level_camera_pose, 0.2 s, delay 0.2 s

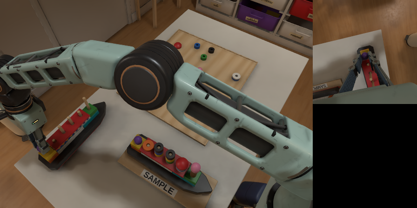R -374 642 280, -11 98 -17, -82 0 57, 25. Base. Camera 767, -2 83 55, 100 2 0
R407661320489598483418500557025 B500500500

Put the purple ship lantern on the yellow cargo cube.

R406661320489598484418500557012
